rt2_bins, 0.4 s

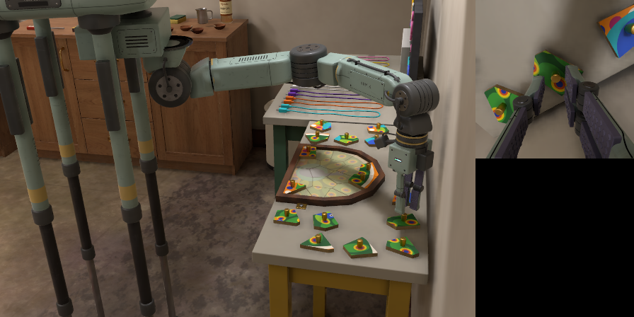R 766 -335 56, 0 0 -100, 75 67 0, 24. Base. Camera 447 -1404 707, -4 90 -44, 100 2 -5

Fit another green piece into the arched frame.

0 128 129 116 128 128 128 205 128 128 128
